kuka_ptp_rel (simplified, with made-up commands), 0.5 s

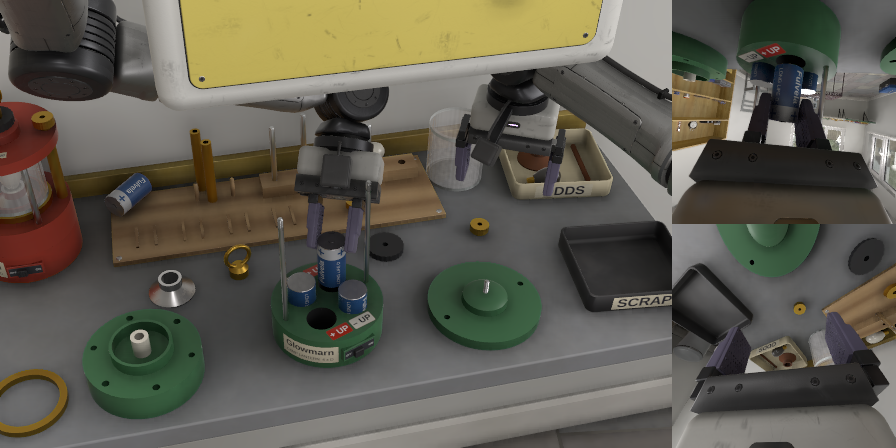R joints -21 23 -16 124 15 -96 54, 241 -240 130, 0 0 -100, 48 88 0, 94. L joints 40 6 -100 81 81 -94 -119, 196 -15 100, -66 26 -71, -37 -93 0, 32. Torso joints 583. Base. Camera -558 140 786, 74 -16 -65, -21 -98 0

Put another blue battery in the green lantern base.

L: PTP_REL {A1 -0.71, A2 -0.73, A3 -0.34, A4 -2.89, A5 -0.60, A6 0.82, A7 -1.94}
L: GRIP(26.2)
